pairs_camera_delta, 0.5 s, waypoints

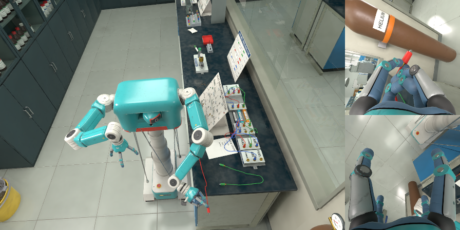R -272 220 1250, 8 66 74, 100 -7 -5, 126, tips 0 -73 123, 72 0 123, 0 72 123, -72 0 123. L 184 489 1202, 80 56 -23, -60 78 -19, 0, tips 0 -17 96, 7 0 124, 0 17 68, -8 0 124. Base. Camera 2226, -8 -66 -74

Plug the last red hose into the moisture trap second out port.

R: position x=+0 y=-1 z=+1 rotation rx=-0.1 ry=+0.0 rz=+0.0 thumb thumb_x=+0 thumb_y=+0 thumb_z=+0 | L: position x=+0 y=-1 z=+0 rotation rx=-0.1 ry=+0.0 rz=+0.0 thumb thumb_x=+0 thumb_y=-6 thumb_z=-11 index index_x=-10 index_y=+0 index_z=-6 middle middle_x=+0 middle_y=+1 middle_z=+11 ring ring_x=+10 ring_y=+0 ring_z=-5 | base forward=+32 left=+0 turn_left=+0.3
